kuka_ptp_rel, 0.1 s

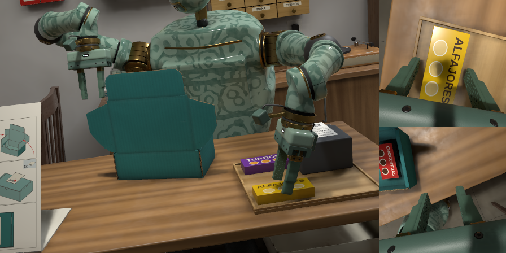R joints 153 54 -113 118 -100 102 18, 476 -234 1040, 21 4 -98, 17 -98 0, 40. L joints 111 32 -104 41 -91 93 -89, 707 309 882, 11 -28 -95, -93 -38 0, 68. Torso joints 195. Base. Camera 1665 470 1300, -90 -33 -28, -30 94 -13

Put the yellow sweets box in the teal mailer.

R: PTP_REL {A1 -0.10, A2 -0.13, A3 -0.02, A4 -0.14, A5 0.01, A6 -0.05, A7 -0.01}
L: PTP_REL {A1 -0.37, A2 -0.47, A3 0.05, A4 -0.90, A5 0.12, A6 -0.04, A7 -0.43}
